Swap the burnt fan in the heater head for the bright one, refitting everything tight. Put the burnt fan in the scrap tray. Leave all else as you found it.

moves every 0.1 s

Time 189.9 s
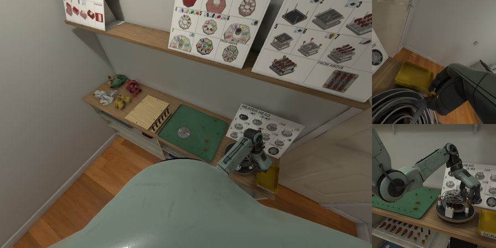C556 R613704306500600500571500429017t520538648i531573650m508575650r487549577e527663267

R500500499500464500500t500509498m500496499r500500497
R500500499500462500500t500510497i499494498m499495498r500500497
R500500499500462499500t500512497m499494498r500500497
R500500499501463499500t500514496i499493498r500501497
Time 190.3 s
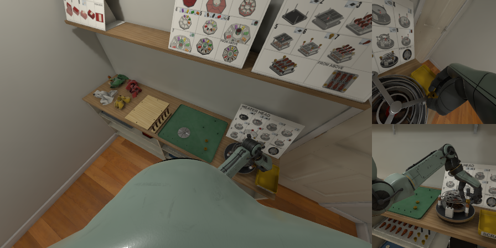C556 R613704306500600499597500478017t520538648i531573650m508574649r487549573e518667257

R500500499501465500500r500501497
R500500499501466500500r500501497
R501500499501468499500r500501497
R501500499501469499500
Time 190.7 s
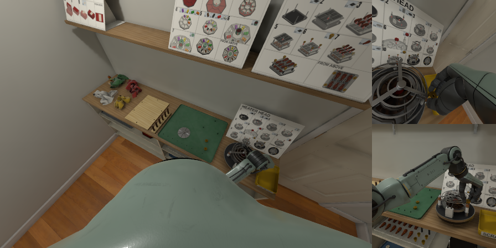C556 R613704306500600500596500529016t520538648i531572650m508574649r487550569e514669251

R501500499501469500500
R501500500500469500500t499513496i499494498r500501499
R501500500500469500500
R501500500501468500500
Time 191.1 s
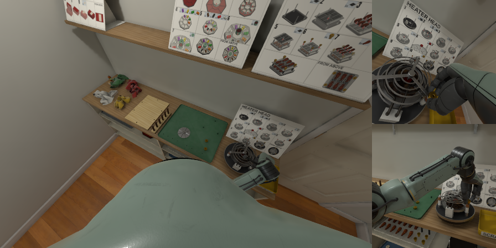C556 R613704306500600499573500569016t520538648i531572650m508574649r487551568e517668250

R501500500501466501500
R501500500500465501500
R502500500500463501500
R502500500500462501500
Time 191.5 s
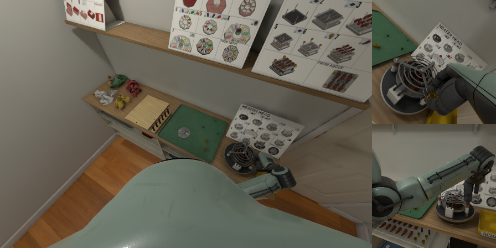C556 R613704306500600500528500596016t520538648i531572649m507574649r487551568e529665252

R501500500500461501500
R501500501500461501500
R501500501500463501500
R501499501501468501500
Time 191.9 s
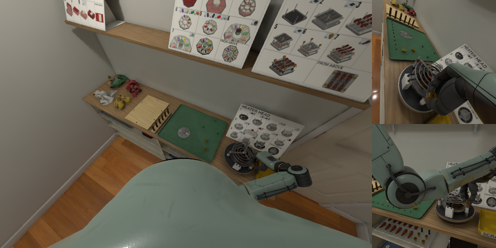C556 R613704306500600500471500596016t520538648i531572649m507574649r487551568e545659256

R501499501500477501500
R501499501500488500500
hold
hold
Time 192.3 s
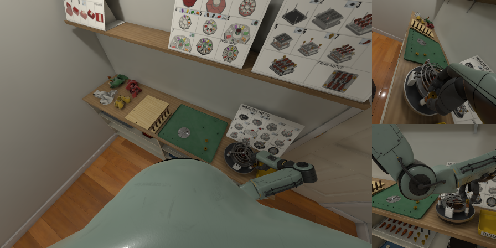C556 R613703306500600500451500587016t520538648i531572649m507574649r487551568e550656257

Rt499512497i499495499
R501500502500502501500t500505499i500498499m500498499
R500500502500510501500t500499500i500500499m500501500
R500500501500520500500i500501500
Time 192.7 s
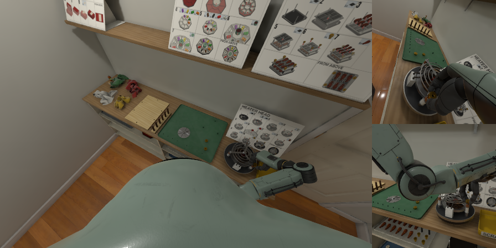C556 R613703306500600500457500590018t520536649i531572649m508574649r487551568e549657257

R500500501500530500500m500501500
R500500500500536500500t500500499i500501500m500501500
R499500500500539500500t500499500i500502500m500502500
R499500500500539499500t501496500i500506500m500505500r500499502
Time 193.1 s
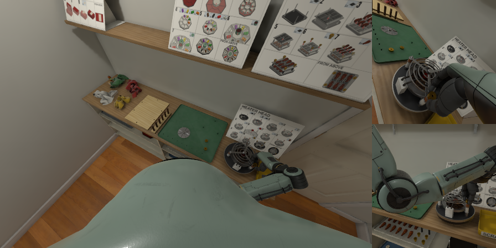C556 R613703306499600500506500600022t519534648i531574650m508576649r487551568e536663253

R499500500500538499500t500496500i499507500r500498506
R499500500500537499500r500499506
R500500500500536499500t500499500i500502500r500499507
R500500500500534499500r500499506
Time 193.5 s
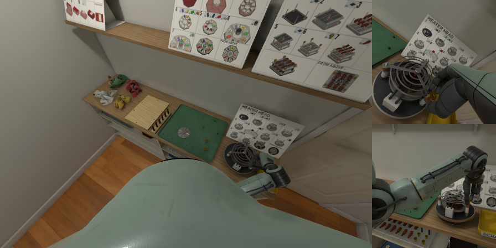C556 R613703306500600500559500581031t520531648i530581650m508580649r487550574e521667250

R499500500500532500500m501501500r500499505
R499501500500532500500
R500501500500532499500
R500500500499531499500
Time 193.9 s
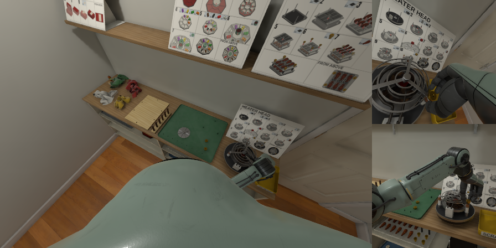C556 R613703306500600501590500544031t520531648i531581650m508581649r487549579e514669250

R500500501499531500500
R500500501500532500500
R500500500500533500500
R500500500499534500500
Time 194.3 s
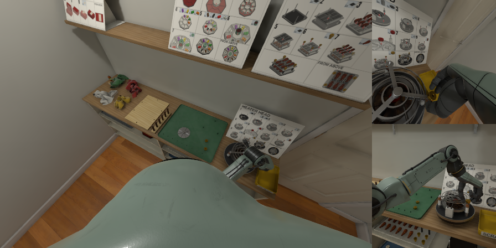C556 R613703306500600501600500496031t520531648i531581650m509581649r487549579e515668253

R500500501499536500500
R500500501499538500500
R500500500499539501500
R500500500499537501500
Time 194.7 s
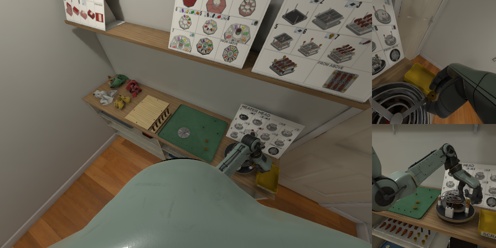C556 R613703306501600501582500443031t520531648i531581650m509581649r487549579e523665263

R500500500499531501500
R500500500499523501500
R499500500499512501500
hold
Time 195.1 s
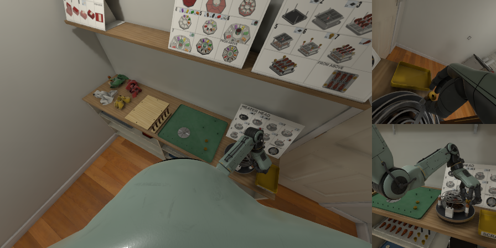C556 R613704306501600500558499418031t520531648i531581650m509581649r487549579e530662270

hold
R500499500
Rt500502500i500499500m500498500
Rt500505500i500496500m500496500
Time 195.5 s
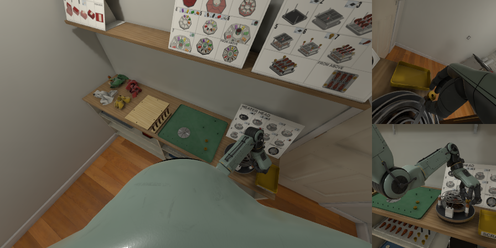C556 R613703306500600500558500418031t520531648i531581650m509581649r487549579e530662270

hold
R500500500500499500500t500504500i500496500m500496500
Rt500504500i500496500m500496500
Rt500498500i500496500m500496500
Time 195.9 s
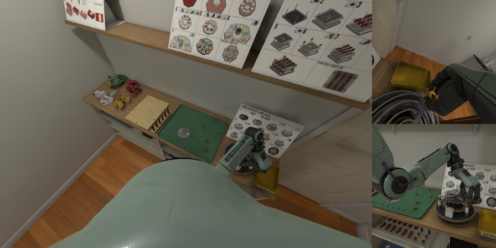C556 R613703306500600500558500419021t520535649i531576650m509576649r487549579e530662270

Ri500496500m500496500
R500500500500499500500t500501500i499500500m499500500
R500500500500496500500t500508498i499498499m499498499r500500499
R499500501500488500500t501513497i499496498m500496498r500500496
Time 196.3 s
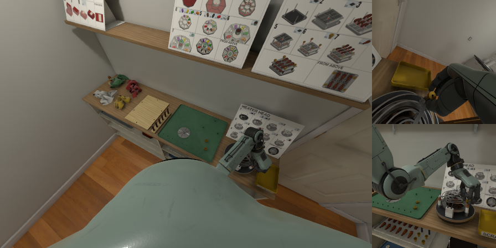C556 R613703306500600500561500421020t520535649i530574650m508574649r487549579e529662270

R499500500500478500500t501515496i499494498m500495498
R500500499500469500500t501513497i499493498m500495498r500500496
R500500499501464500500r500500497
R500500500501462500500r500500497
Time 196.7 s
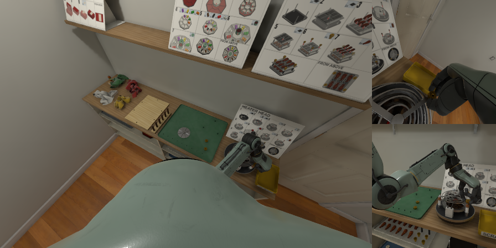C556 R613703306500600500588500453017t520537648i530574649m508573649r487549574e522666261

R500500500500462500500t500512497m500495498r500501497
R500500500501464499500r500501497
R500500500501466499500
R500500500501467500500r500501497
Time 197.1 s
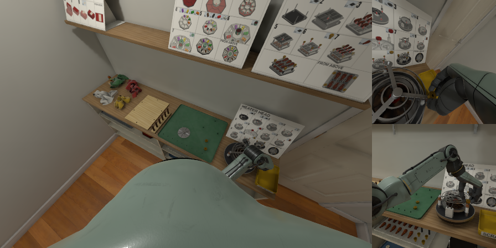C556 R613703306500600500600500507017t520537648i530574649m508573649r487550571e515668252

R500500500501468500500
R500500500501469500500
R500500500500469500500r500501499
R500500500500469500500
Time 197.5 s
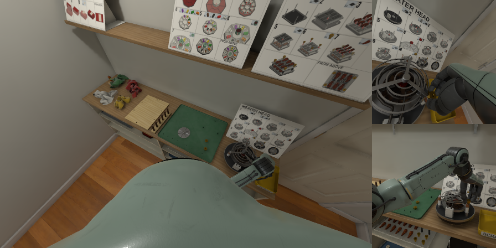C556 R613703306500600500585500552017t519537648i530574649m508573649r487551568e515668250

R500500500500469500500
R500500500501468500500
R500500500501467500500
R500500500500465500500
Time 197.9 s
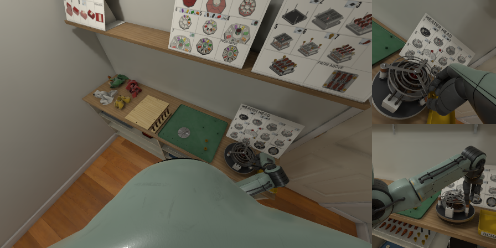C556 R613703306500600500550499586017t519537648i530574649m508573649r487551568e523667250

R500501501500463500500
R499501501500462501500
R499500500499462501500
R500500501499461501500
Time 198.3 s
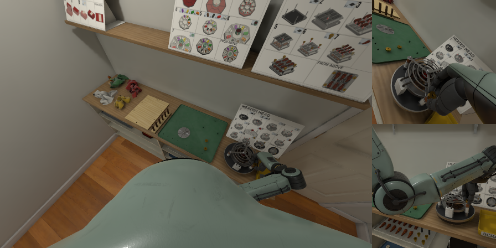C556 R613703306501600500496500600017t519537648i530573649m508573649r487551568e538662253

R500500501500464501500
R499500500500471501500
R499500500500480500500
R499500501500490500500
